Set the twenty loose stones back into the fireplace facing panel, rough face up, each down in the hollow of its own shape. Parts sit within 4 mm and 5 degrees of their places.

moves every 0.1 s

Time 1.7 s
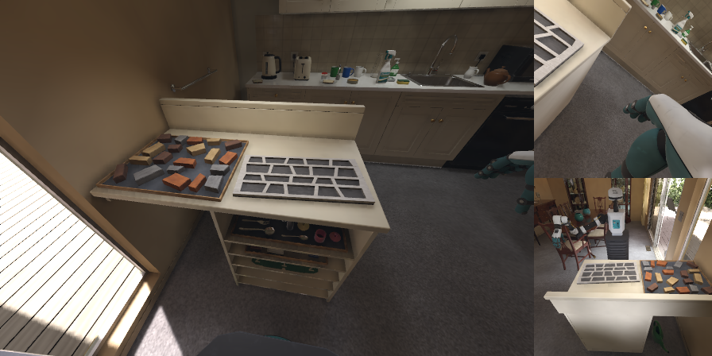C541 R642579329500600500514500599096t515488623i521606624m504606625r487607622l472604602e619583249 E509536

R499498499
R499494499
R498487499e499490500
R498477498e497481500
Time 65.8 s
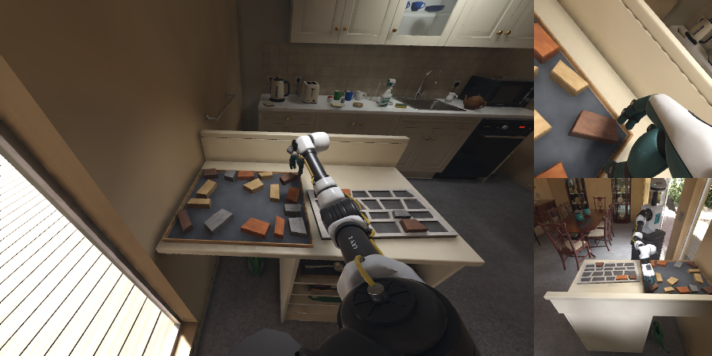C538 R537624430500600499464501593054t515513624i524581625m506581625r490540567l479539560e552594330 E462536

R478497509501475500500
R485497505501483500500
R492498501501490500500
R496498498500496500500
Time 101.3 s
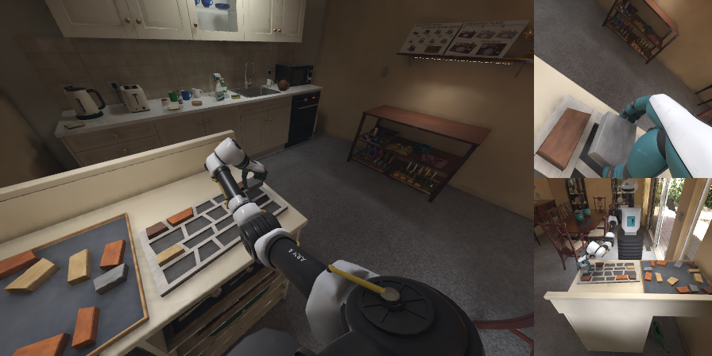C538 R488625405500600499580501560067t515506624i524586626m507588625r490543556l478542551e499599319 E462536

hold
hold
hold
R501502498
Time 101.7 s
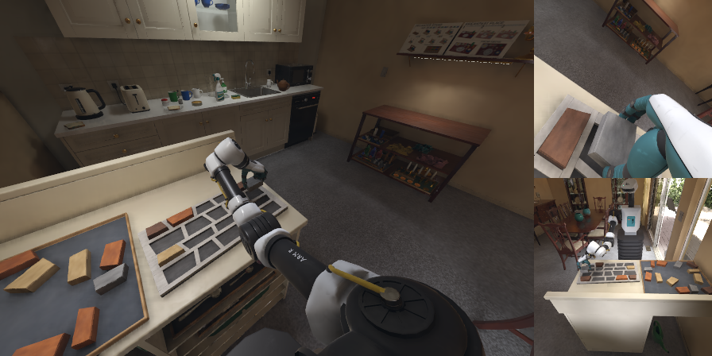C538 R488624405500600499580500560067t515506624i524586626m507588625r490543556l478542551e499599319 E462536

R502508497
R502513497500501500500t503540493m499478496
R501515497
R500514498
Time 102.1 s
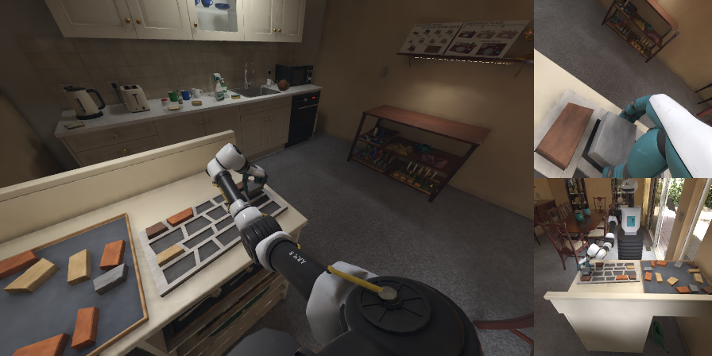C538 R489630404500600499581501559067t515506625i524586626m507588625r490543556l478542551e500601318 E462536

R500512498
R500508498
R500507498
R500506499
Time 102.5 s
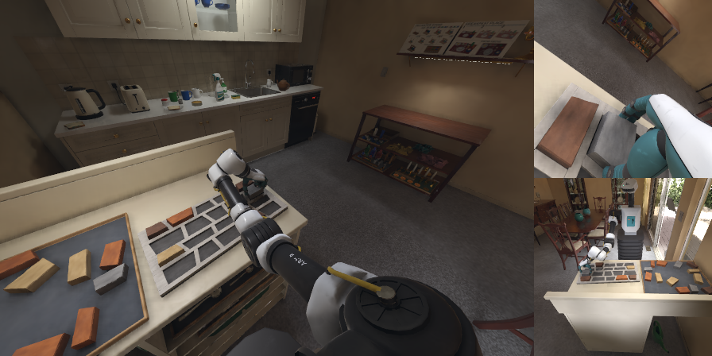C538 R489635404500600499581500559067t515506625i524586626m507588625r490543556l478542551e501603317 E462536

R500505499
R500503498
hold
hold
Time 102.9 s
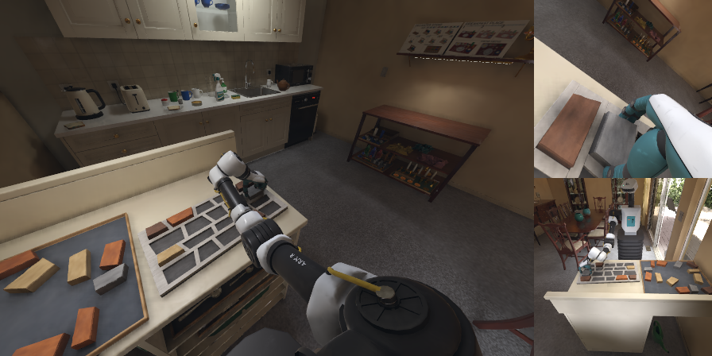C538 R489637404500600499580501559067t515506624i524586626m507588625r490543556l478542551e501604316 E462536

hold
hold
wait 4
Rt502521499i499491500m499488499
Rt501500500i500499500m500499500
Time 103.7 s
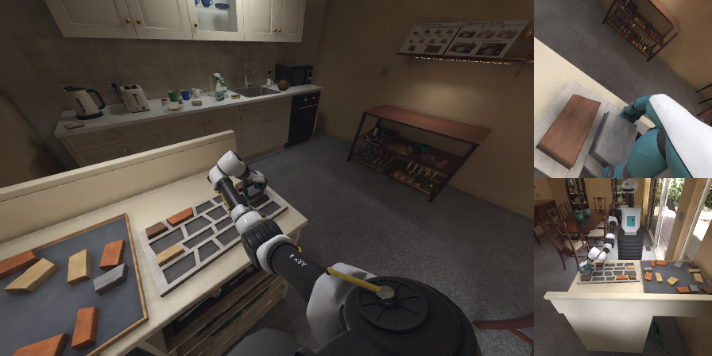C538 R489637404500600499580500559067t515505624i524586626m507589625r490543556l478542551e501604316 E462536

Rt500498500i500502500m500502500
Rt500496500i500504500m500504500
Rt500493500i500507500m500506500r500499502l500499501
Rt500496500m500506500r500497503l500499503
